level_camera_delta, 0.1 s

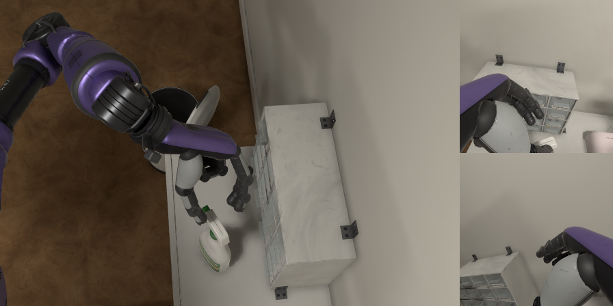R 118 1205 86, 6 49 87, 98 -20 5, 168, tips 26 -18 216, 37 182 218, 7 183 219, -22 184 213, -49 181 180. L 41 1198 412, 17 80 -57, -87 -15 -47, 62, tips 27 -38 217, 41 -126 220, 11 -126 219, -17 -70 116, -38 -68 104. Camera 2329, 5 91 41, 100 -6 0

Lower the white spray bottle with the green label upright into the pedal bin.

R500500500500500500500 L499501493511502503501t500500500i500500499m500500500r500500500l501501500
